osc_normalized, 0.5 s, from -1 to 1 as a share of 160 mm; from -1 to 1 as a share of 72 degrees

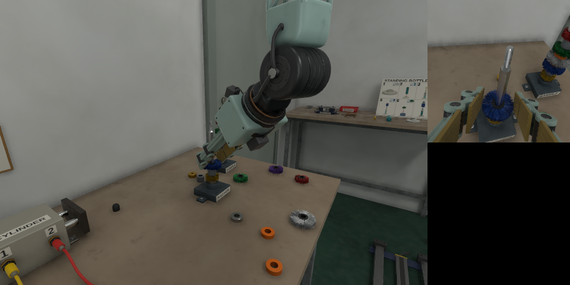R 621 -433 115, 69 -25 -68, -33 -94 0, 56. Camera 266 49 351, 56 -77 -30, -81 -58 -2

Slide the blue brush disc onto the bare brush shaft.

[0.003, -0.002, -0.010, 0.000, 0.000, 0.000, 0.16]
